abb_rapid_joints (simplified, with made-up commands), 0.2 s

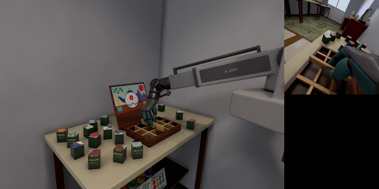R joints -32 73 117 39 -83 -84, 428 380 53, -25 -10 -96, -39 92 0, 5, tips 15 36 121, 24 56 121, 6 56 122, -8 28 65, -17 31 57. Torso joints 690. Base. Camera -277 740 390, 90 -38 -22, -38 -92 4
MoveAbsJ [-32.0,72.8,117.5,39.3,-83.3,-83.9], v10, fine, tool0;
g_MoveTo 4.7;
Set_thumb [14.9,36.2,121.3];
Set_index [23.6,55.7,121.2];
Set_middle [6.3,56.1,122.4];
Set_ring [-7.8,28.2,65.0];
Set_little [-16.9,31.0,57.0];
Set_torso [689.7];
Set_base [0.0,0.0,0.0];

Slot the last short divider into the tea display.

MoveAbsJ [-32.0,72.7,119.3,39.1,-83.5,-84.3], v40, fine, tool0;
g_MoveTo 0.0;
Set_thumb [16.0,46.7,117.5];
Set_index [22.5,50.4,119.5];
Set_middle [5.5,50.7,119.6];
Set_ring [-7.9,28.3,63.6];
Set_little [-16.5,31.0,57.7];
Set_base [-0.1,-0.1,0.0];
